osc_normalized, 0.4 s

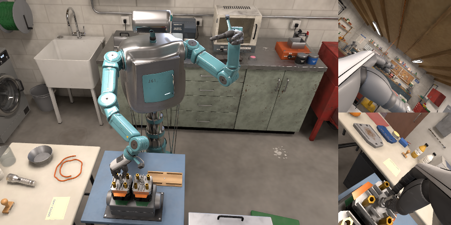R 570 -357 1000, 0 -1 -100, -22 -98 1, 1, tips 14 35 124, 17 56 126, 7 45 70. L 512 151 1592, 27 -96 5, -92 -28 -27, 96, tips 15 12 123, 21 -106 124, 4 -106 125. Base. Camera 1383 -418 2015, -73 28 -62, 36 93 0

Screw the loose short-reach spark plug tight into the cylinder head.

[0.000, 0.000, 0.000, 0.000, 0.000, 0.000, 0.85, -0.022, -0.102, 0.025, -0.017, 0.100, 0.025, 0.000, 0.000, 0.000, 0.000, 0.000, 0.000, 0.000, 0.000, 0.000, -1.00, 0.000, 0.000, 0.000, 0.000, 0.000, 0.000, 0.000, 0.000, 0.000, 0.000, 0.000, 0.000]
